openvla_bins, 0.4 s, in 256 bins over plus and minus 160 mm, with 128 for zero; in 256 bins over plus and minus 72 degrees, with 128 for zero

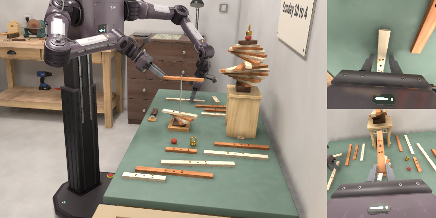R -11 -157 1520, 79 61 11, -13 34 -93, 23. L 164 -60 1940, -28 89 37, -14 34 -93, 44. Base. Camera 627, 2 -94 -34

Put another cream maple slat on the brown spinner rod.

126 185 149 128 128 128 1 128 129 128 128 128 128 1 128 128 128
